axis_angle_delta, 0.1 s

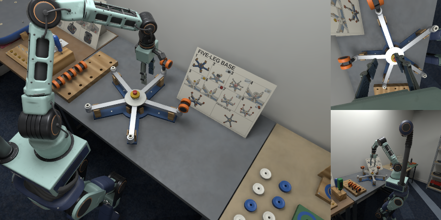R 498 -163 234, 1 1 -100, -100 -1 -1, 61. Base. Camera -228 -565 1091, 55 23 -80, 43 -90 4

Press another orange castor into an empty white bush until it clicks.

position: 0.2 6.3 -0.6; rotation: 0.36 0.23 -0.90 1.7
base: 0.0 0.0 0.0
